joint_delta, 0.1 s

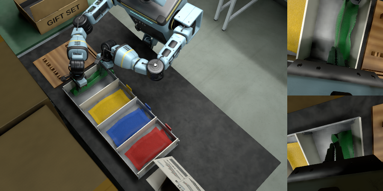R joints 105 7 -78 53 66 -87 56, 669 -78 71, 20 -4 -98, -19 -98 0, 6. L joints 107 10 -90 99 59 -85 80, 502 -47 74, 40 -9 -91, -19 -98 1, 4. Torso joints 426. Base. Camera 1100 751 1479, -39 -31 -87, -61 79 0

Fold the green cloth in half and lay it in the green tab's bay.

R491483497478492514498501 L489514493506487511497498 B500500500
